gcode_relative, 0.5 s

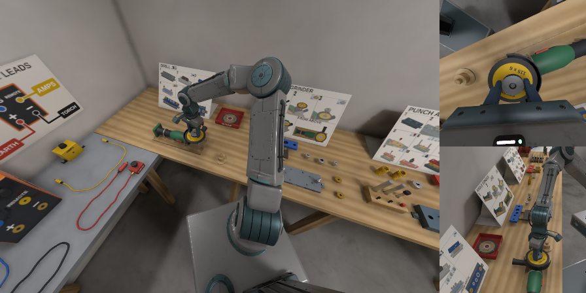R 564 112 119, -1 2 -100, 80 60 0, 47. Camera -5 131 700, 60 -17 -79, -27 -96 0

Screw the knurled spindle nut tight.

G91 G1 X0.6 Y-1.2 Z-0.5 A-0.4 B-0.2 C-62.9 S36.7
